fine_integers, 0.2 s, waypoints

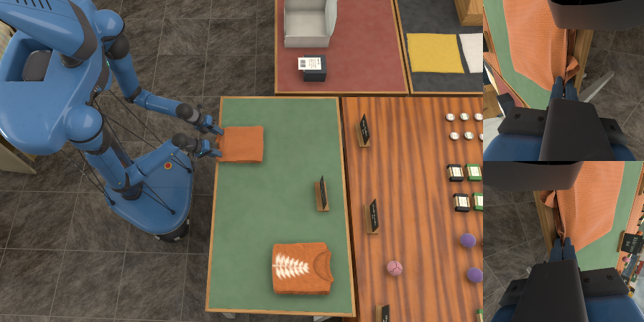R 467 -45 21, 67 7 -74, 74 8 67, 7. L 467 77 20, 66 -7 -75, -74 8 -67, 7. Base. Camera 687 -874 1699, -6 43 -90, 100 4 -5
46675,-4476,2067,17074,18969,7360,673,46693,7720,2042,-17087,19037,-7267,743,0,0,0

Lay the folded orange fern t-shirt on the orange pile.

46837,-4513,2898,17107,19028,7262,326,46863,7730,2918,-17118,19049,-7271,767,7,-1,0
